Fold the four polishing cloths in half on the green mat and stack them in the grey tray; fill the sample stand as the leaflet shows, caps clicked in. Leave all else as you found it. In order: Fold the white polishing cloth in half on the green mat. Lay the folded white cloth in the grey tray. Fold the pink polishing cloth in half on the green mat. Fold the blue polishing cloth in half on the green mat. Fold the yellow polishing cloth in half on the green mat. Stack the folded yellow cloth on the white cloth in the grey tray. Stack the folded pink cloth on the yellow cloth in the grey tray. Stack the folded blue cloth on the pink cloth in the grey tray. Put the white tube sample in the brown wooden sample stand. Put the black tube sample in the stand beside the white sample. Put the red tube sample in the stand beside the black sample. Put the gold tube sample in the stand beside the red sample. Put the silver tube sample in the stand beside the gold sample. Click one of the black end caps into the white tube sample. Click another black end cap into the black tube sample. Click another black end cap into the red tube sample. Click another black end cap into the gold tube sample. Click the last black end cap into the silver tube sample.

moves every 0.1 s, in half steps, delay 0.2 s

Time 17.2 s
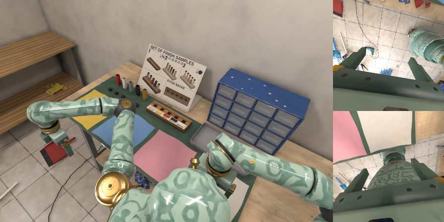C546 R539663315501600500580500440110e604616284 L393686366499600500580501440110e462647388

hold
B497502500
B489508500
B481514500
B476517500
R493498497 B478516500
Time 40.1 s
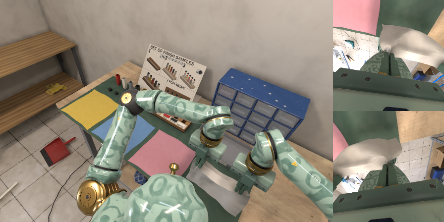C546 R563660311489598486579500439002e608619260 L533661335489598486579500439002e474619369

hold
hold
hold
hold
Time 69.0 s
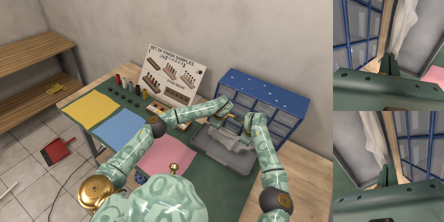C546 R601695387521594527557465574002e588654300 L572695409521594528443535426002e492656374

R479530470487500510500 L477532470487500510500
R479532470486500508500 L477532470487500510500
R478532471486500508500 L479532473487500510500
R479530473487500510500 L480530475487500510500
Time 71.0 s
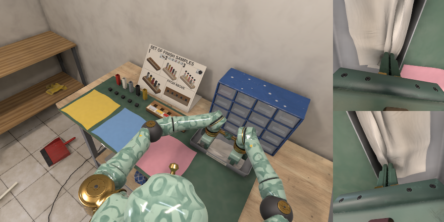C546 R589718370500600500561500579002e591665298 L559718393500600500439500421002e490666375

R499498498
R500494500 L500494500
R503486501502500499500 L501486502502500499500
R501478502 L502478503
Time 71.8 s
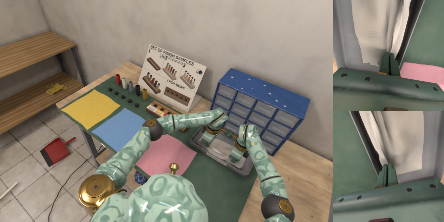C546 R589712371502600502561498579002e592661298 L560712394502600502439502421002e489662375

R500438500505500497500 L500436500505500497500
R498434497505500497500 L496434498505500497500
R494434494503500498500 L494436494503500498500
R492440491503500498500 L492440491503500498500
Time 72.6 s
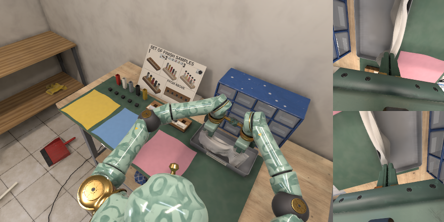C546 R588688370506600508561490579002e594648295 L559689392506600508440510421002e486649376

R496482493 L495482491
R497490495
hold
hold
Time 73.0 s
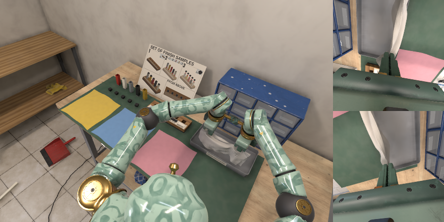C546 R587685368507599508561489579002e595645294 L558685391506599508440510421002e485647377

hold
hold
hold
hold
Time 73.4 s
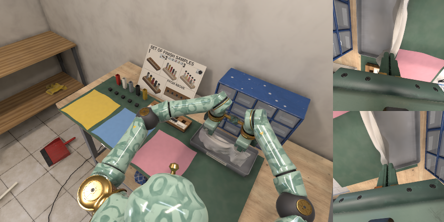C546 R587684368507599508561489579002e595645294 L558685391506599508440510421002e485647377

hold
hold
hold
hold
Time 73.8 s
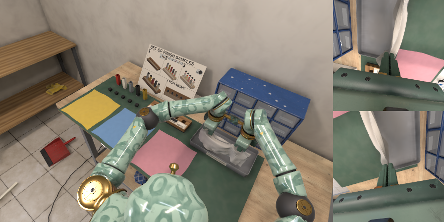C546 R587685368507599508561489579002e595645294 L558685391506599508440510421002e485647377

hold
hold
hold
hold
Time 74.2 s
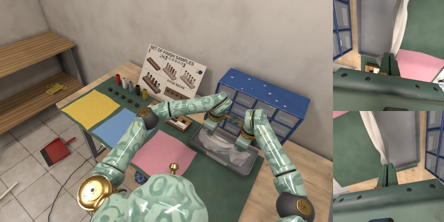C546 R587685368507599508561489579002e595645294 L558685391506599508440510421002e485647377

R500502500 L499502498
R500506500 L499506498
R499510498 L499510498502500499500
R499512498502500499500 L499510498
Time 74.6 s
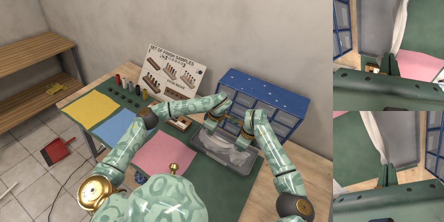C546 R587685368507599508561489579002e595646294 L558686391506599508440510421002e485647377

R499512498 L498512497502500499500
R499514498503498501500 L499514498
R500516500e508520498 L501516502503500498500
R502518503503500498500e506522499 L503516505502500496500
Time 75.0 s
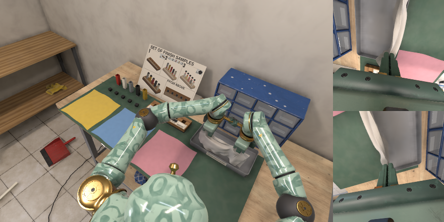C546 R587688368507599509560488579002e596648293 L558689390507599509440512421002e484649377

R507518512 L506518510502500496500
R513516518504500495500 L512518516505500497500
R518520522506500494500 L518520522507500496500
R521524522507500496500 L520522525507500496500
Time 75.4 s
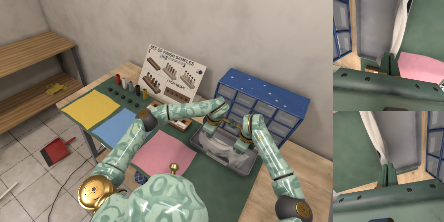C546 R588692371509599511560486579002e596651294 L559693393509599512440515421002e484652378

R520526525509500495500 L520526525506500494500
R518526526507500493500 L520528525507500493500
R518528526509500492500 L520528525509500492500
R520530525509500492500 L520528525510500494500
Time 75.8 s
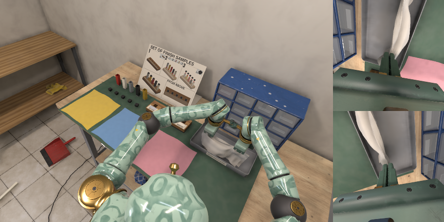C546 R593697376512598516560480578002e594655296 L564698398513598516441520422002e487656377

R520532525510500494500 L521530527510500494500
R520530525510500494500 L520530525509500492500
R518530526509500492500 L518528526509500492500
R517528525509500492500 L517528525509500492500
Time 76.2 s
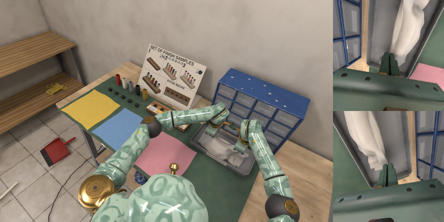C546 R597704381517596522559472576002e593660297 L568705404517596522442528424002e489661376

R518526522509500492500 L517526525510500494500
R518524522509500495500 L518526522510500494500
R515522521509500495500e489508509 L516522518507500493500
R513520518506500494500 L513520518506500494500
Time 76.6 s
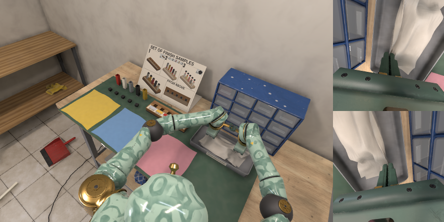C546 R601710387521594528557465574002e590664299 L572711409522593528443536426002e491665375

R511516514506500494500 L512516516505500497500
R510516513505500497500 L510516513505500497500
R509514511 L508514509
R508512509503500498500 L506512510503500498500
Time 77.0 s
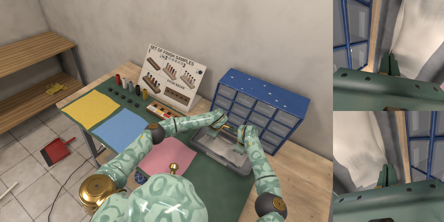C546 R603714390524592532556460573002e588665300 L575715412524592531444540427002e493668373

R505510509 L507508507503500498500e505498497
R506508506 L506506506e502496496
R505506504501500497500 L503504505502500499500e503498498
R502504503 L502504503502500499500e503502498
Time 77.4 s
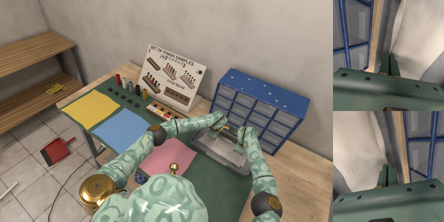C546 R605716392525591533556459572002e585666302 L576717414525591533444542428002e494668372

R501504502502500499500 L501504502
hold
hold
hold
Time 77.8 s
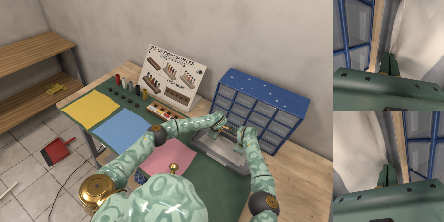C546 R605717393525591534555458572002e585667302 L577718415526591533445542428002e495669372

R499498498500500500510 L499498498500500500510
R498498497500500500514 L499498498500500500514
L498496497
R498496497500500500506 L498496497500500500506
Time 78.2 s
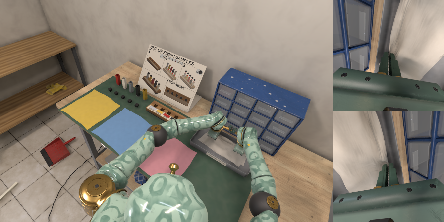C546 R605717393525591534555458572016e585667302 L577718415526591533445542428016e494669372

R498496497 L496496498
R498498497 L496498498
hold
hold
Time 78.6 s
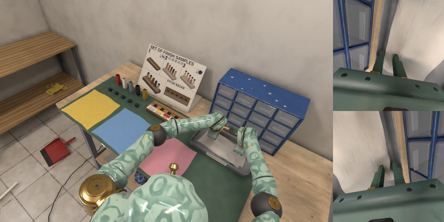C546 R605717392525591534555458572022e586667301 L576718414526591533445542428022e494668373

L499498498
hold
R499496498
R498490497 L498490497
R496482493500500500503 L496482493500500500503
R492472491 L492470491
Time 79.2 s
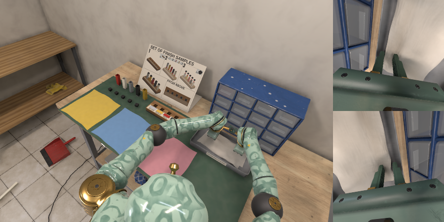C546 R605716392525591534555458572022e587667301 L576717414526591533445542428022e493668373

R490462487498500501504 L489462486498500501504
R486450481495500503500 L486450481495500503500
R480440475493500504504 L480442475491500505504
R475436466488500507500 L475436466489500509500
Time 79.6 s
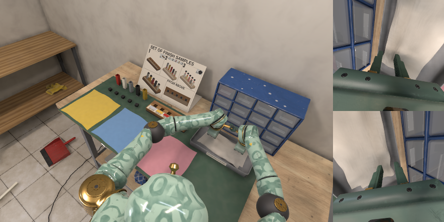C546 R603709389525591532556459573029e590663299 L574710411525591532444541427029e491664375

R470434462486500511503 L472434461487500510503
R469436461486500511500 L469438461486500511500
R469444461486500511500 L468444459486500511500
R473456463487500510500 L473456463489500509500
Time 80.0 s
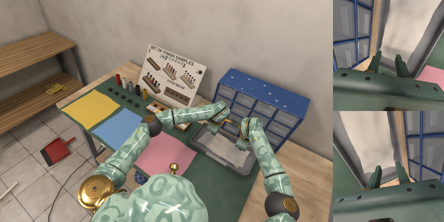C546 R597696382519595524558469576036e592654297 L568697404519595524442531424036e488655376

R477466470491500508503 L477466470491500508503
R482476478494500506500 L482478478
R488482484495500503500 L488484484495500503500
R492490491 L494492490
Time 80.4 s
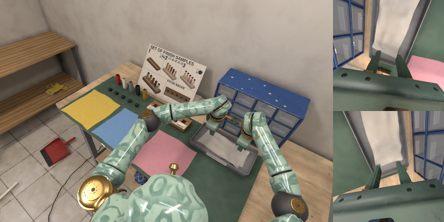C546 R593688376514597518559477577039e594648295 L564689398514597518441523423039e486649376

L497496495
hold
hold
hold
B500506500
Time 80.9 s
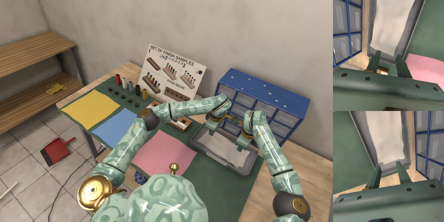C546 R592687375513598516559479578039e594647295 L563688397513598517441521422039e486648377

B500516500
B500528500
B500538500
B500547500
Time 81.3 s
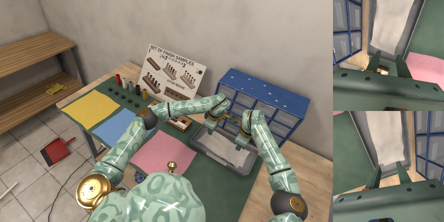C546 R587687378513598517559479578039e589647299 L559688400513598517441521422039e481648380

B500554500
B500559500
B500561500
B500561500
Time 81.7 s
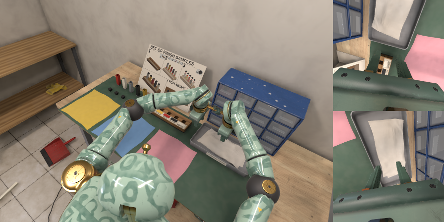C546 R570687392513598517559479578039e572647312 L541688414513598517441521422039e464648393

B500558500
B500553500
B500546501
B500537501
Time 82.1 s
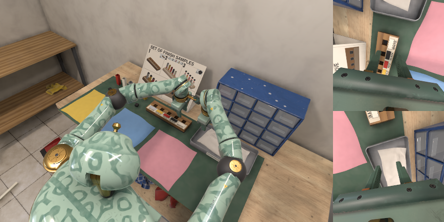C546 R550687406513598516559479578039e553647327 L522688429514598517441521422039e445648408

B500526500
B500514500
hold
hold
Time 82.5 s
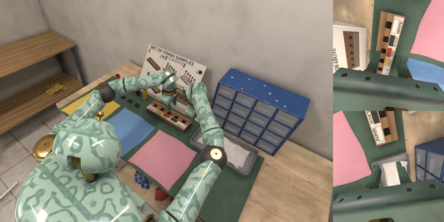C546 R541687414513598516559479578039e543647334 L512688436514598516441521422039e435649415

hold
hold
hold
R494498487 L493498488
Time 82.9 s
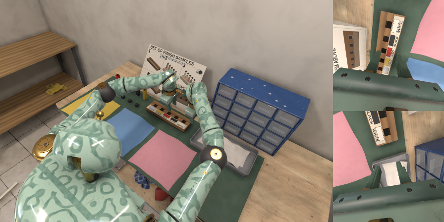C546 R541687414513598517559479578039e543647334 L512688436513598517441521422039e435649415

R490500473498500501500 L487500475498500501500
R484500463497500502500 L481500465497500502500
R479502454 L476502456497500502500
R474504443496500505500 L471504445496500505500
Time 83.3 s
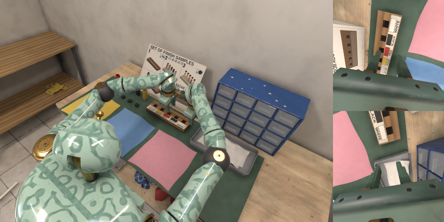C546 R539688409513598516559480578039e547647331 L510688432513598516441520422039e433649416

R472508431494500506500 L465508435494500506500
R467516419493500507500 L460516424493500507500
R463524413491500505500 L454524418491500505500
R459534410490500506500 L453532416490500506500
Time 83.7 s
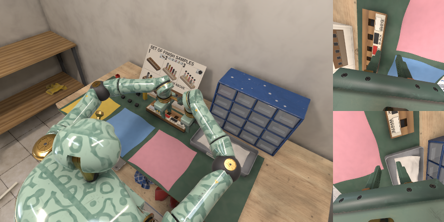C546 R534690396510599513560484579039e555649323 L503691419510599512440516421039e428650418

R460540412489500509500 L454540418491500508500
R464548421489500509500 L458548425489500509500
R468552433489500509500 L465552435489500509500
R470554448488502507500 L469552449491500508500
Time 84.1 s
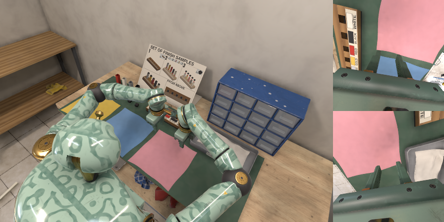C546 R526698378505600507560492579039e562655315 L494699402505600506440508421039e424656420

R475552459490502506500 L474552462491500508500
R481552469493500504500 L481550472
R485550479 L486548481
R489546486 L490544487
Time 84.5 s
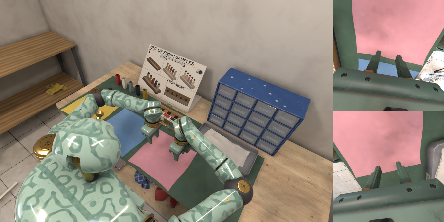C546 R521709369501600500561499579039e564663312 L489710394500600501439500420039e423663421

R492538491 L495540491
R497532495 L496532493
R498524497 L497524495
R498514497 L498512497
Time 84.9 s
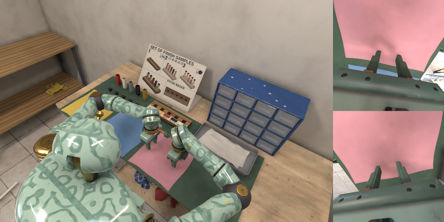C546 R519717367500600500561500579039e564669311 L487718392500600500439500420039e422669421

L499504498
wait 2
R500500500 L500500500
R500502500 L500502500
R500504500 L499504498
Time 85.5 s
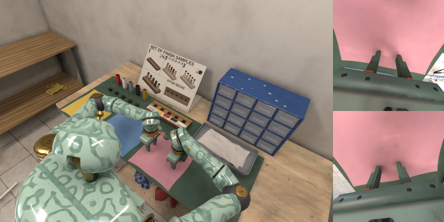C546 R519719367500600500561500579039e564670311 L487720391500600500439500421039e422670420

R499506498 L499506498
R499506498 L499506498
R499504498 L500504500
R500504500500500500495 L500504500500500500495
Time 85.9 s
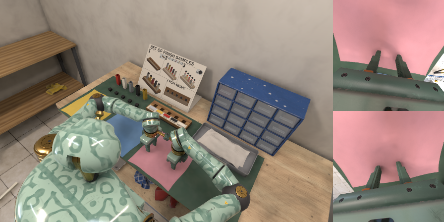C546 R519721367500600500561500579039e564671311 L487721391500600500439500421039e422671420

R500506500 L500504500
L500506500
hold
R499504498500500500495 L500506500500500500495
hold
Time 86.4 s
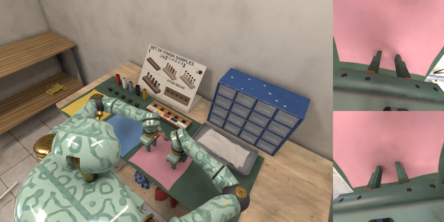C546 R519721367500600500561500579035e564671311 L487721391500600500439500421034e422671420

R500504500500500500497 L500504500
hold
R500506500500500500497 L501504502500500500494
R500504500
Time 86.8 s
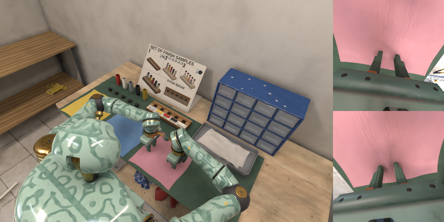C546 R519721367500600500561500579028e564671311 L487721391500600500439500420030e422671420

hold
R500504500498500501497
R500500500500500500500 L500500500
hold
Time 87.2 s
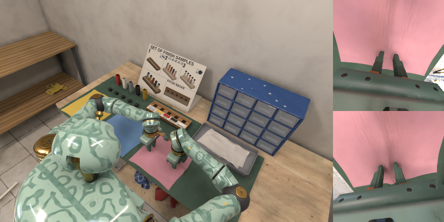C546 R519721367500600500561500579023e564671311 L487721391499600500439499420024e422671420

hold
hold
hold
L500500500500500500497
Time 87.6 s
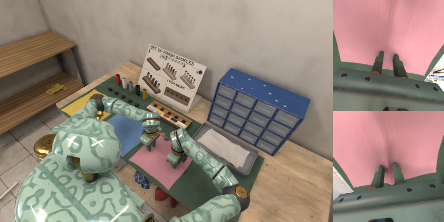C546 R519721367500600500561500579023e564671311 L487721391499600500439500420024e422671420

R500502500 L500502500500500500496
R500504500 L500504500
L500504500500500500503
hold
R500506500
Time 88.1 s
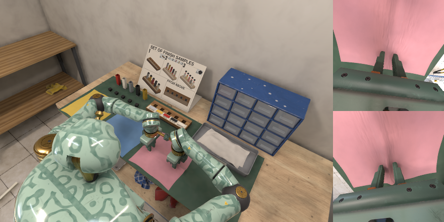C546 R519721367500600501561499579023e564671311 L487721391500600500439500420020e422671420

R500506500500500500495 L500506500500500500495
hold
R500504500
L500504500
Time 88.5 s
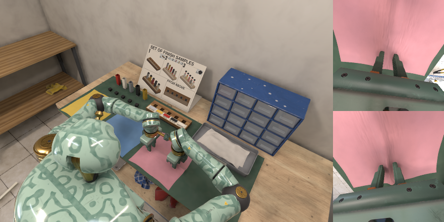C546 R519721367500600501561499579018e564671311 L487721391500600500439500420018e422671420

R500504500500500500495 L500504500500500500495
hold
R500506500500500500496 L500504500500500500495
hold
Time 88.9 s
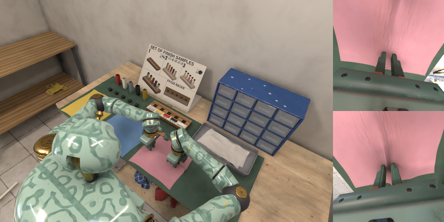C546 R519721367500600501561500579014e564671311 L487721391500600500439500420014e422671420

R500504500500500500497 L500506500
hold
R500500500500500500503 L500500500
hold
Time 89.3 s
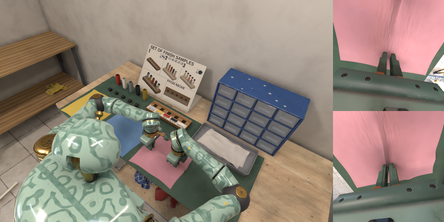C546 R519721367500600501561499579006e564671311 L487721391500600500439500420009e422671420

hold
R500500500
hold
R500498500500500500495 L500498500500500500495
R500494500 L500494500
